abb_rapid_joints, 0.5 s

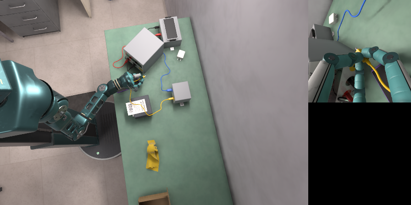R joints -48 -19 102 75 33 108, 416 200 78, 76 24 -61, -59 -14 -80, 1, tips 0 -1 146, 11 7 152, -11 6 152. Torso joints 727. Base. Camera 419 -197 1253, 4 19 -98, 98 -19 0
MoveAbsJ [-48.1,-18.8,102.2,74.7,33.1,108.4], vmax, fine, tool0;
g_MoveTo 1.3;
Set_thumb [0.0,-0.9,146.2];
Set_index [11.3,6.5,152.2];
Set_middle [-11.2,6.4,152.1];
Set_torso [726.5];
Set_base [0.0,0.0,0.0];

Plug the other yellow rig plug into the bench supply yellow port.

MoveAbsJ [-47.2,-21.5,96.8,43.8,30.6,138.3], vmax, fine, tool0;
g_MoveTo 1.7;
Set_thumb [0.0,2.8,143.9];
Set_index [-10.2,-6.2,137.5];
Set_middle [11.2,-6.2,137.4];
Set_base [-0.2,0.0,0.0];
